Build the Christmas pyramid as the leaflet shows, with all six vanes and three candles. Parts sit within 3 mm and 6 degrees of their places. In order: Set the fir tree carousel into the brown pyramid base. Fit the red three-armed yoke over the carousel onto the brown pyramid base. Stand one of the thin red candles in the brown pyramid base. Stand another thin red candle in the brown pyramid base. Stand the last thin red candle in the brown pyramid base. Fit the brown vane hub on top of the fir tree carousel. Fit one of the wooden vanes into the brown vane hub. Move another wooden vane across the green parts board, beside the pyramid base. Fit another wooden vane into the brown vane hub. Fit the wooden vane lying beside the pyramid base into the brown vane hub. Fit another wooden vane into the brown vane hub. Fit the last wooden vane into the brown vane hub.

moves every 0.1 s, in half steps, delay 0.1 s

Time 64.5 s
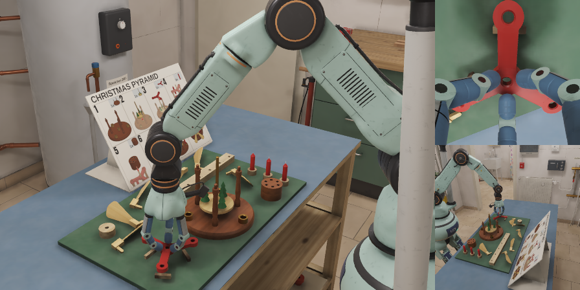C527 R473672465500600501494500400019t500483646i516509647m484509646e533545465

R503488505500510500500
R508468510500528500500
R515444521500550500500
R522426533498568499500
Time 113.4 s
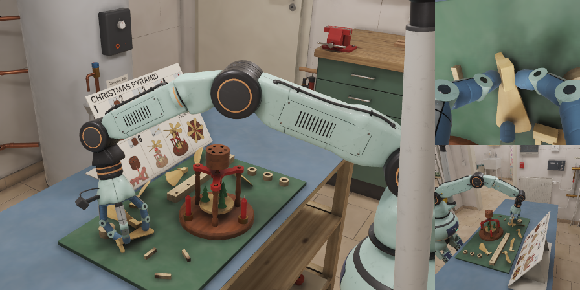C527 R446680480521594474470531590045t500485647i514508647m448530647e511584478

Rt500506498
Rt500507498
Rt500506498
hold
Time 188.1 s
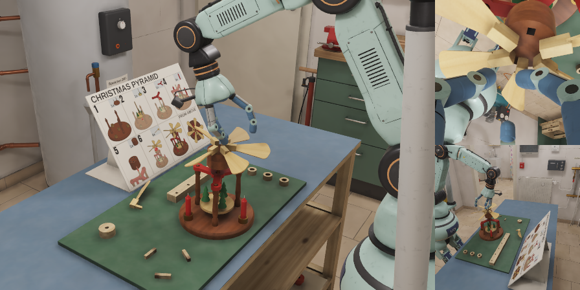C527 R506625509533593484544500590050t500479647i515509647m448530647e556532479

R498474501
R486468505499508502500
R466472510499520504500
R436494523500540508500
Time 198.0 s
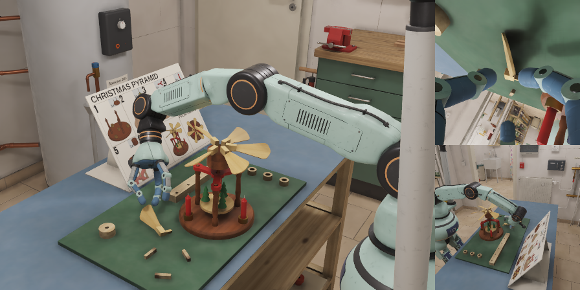C527 R458672510507573432598510520051t500479647i518510647m448530647e521594507

R502494501506482510500
R506488502509460521500
R508482502513438530500
R508482500514424535500
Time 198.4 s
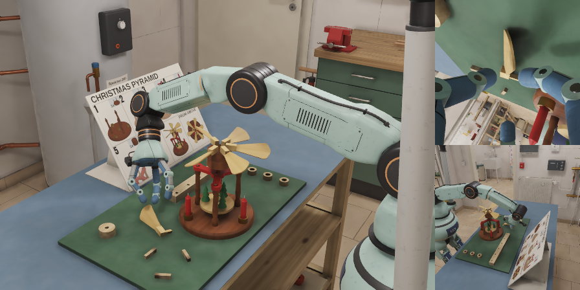C527 R459671510510576436593516534051t500479647i518510647m448530647e520592505

R507480496512416532500
R506482491511412530500
R502484486508410525500
R499488479505412520500
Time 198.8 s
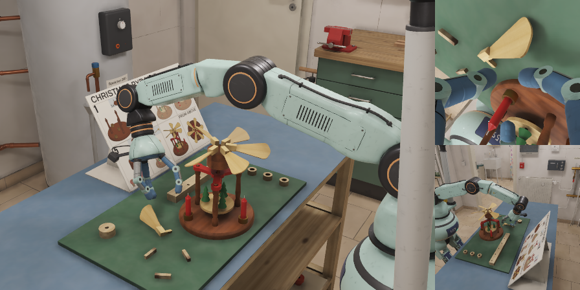C527 R461667510525585454550529582052t500479647i518510647m448530647e518586499

R496490476500410515500
R497492472497408510500
R494496467497408505500
R493500465494408500500
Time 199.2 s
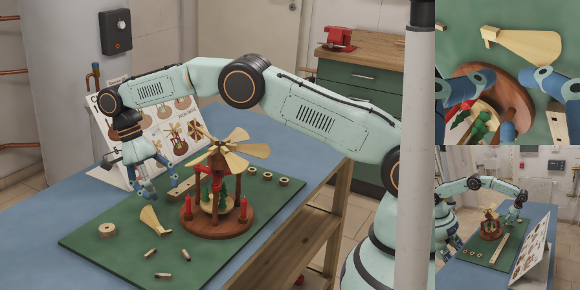C527 R461665506538590477484531594052t500479647i518510647m448530647e515583489

R492506461491408496500
R492510459488408491500
R494518459488410484500
R496524460489416480500
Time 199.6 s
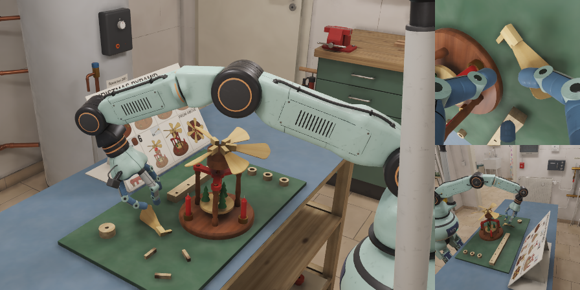C527 R459666498548588501428538559052t500479647i518510647m448530647e511584478

R500524469489432480500
R504524478490446483500
R505522487493462486500
R506520491494474490500
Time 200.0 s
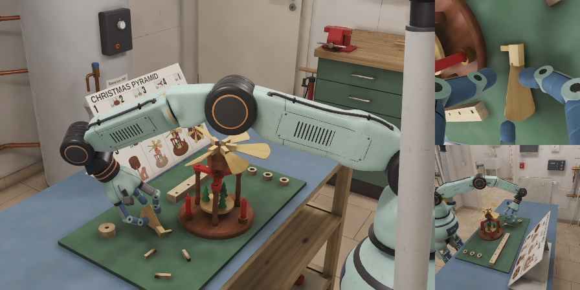C527 R460671492553582521415552512052t500479647i518510647m448530647e507589469

R503512495497486495500
R502502501499496498500
hold
R500500500500500500500
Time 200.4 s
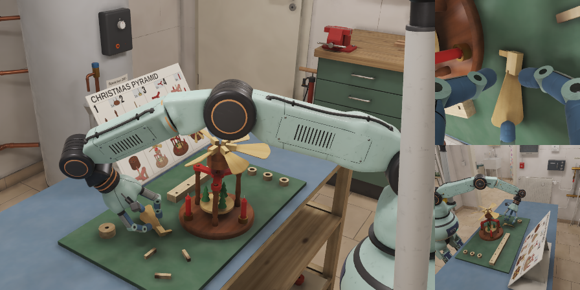C527 R460674491554580526417556499052t500479647i518510647m448530647e507590467

R502504501
R505516503
R508526508500498500500
R511524513
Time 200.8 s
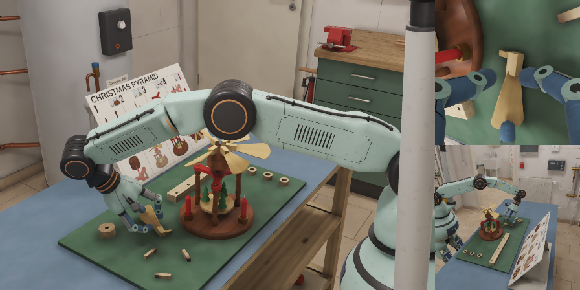C527 R461675491555580526418557499052t500479647i518510647m448530647e507591467

R514514518
R513510520500496500500
R514508516500490500500
R510506511
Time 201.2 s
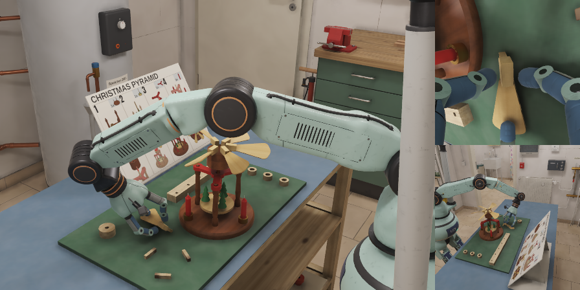C527 R464679495554580527418557498052t500479647i518510647m448530647e507589469

Rm500500499
hold
Rm502501499
hold
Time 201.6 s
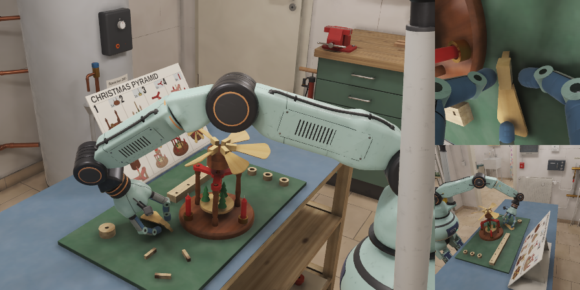C527 R465680496553580529418556495052t500479647i518510647m448529646e508587469

Rt500504501i497498501m503502501
hold
Rt500505500i497498500m504501502
Rt500504499i495497499
